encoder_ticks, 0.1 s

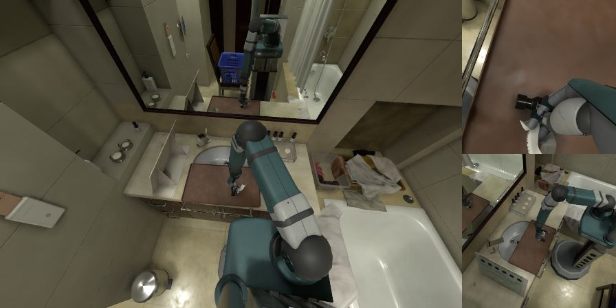R joints -30 68 101 14 -34, 393 188 820, -30 -56 -77, 32 70 -64, 0, tips 15 68 116, 23 50 122, 4 45 121. Torso joints 814. Base. Head 8 55. Camera 8 182 1755, 57 8 -82, 14 -99 0
1703,2817,3201,2210,1663,0,15,68,116,23,50,122,4,45,121,814,0,0,2048,2139,2673

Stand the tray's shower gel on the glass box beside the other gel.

1706,2841,3172,2246,1671,0,19,82,106,20,38,116,4,46,120,812,0,0,2048,2139,2672
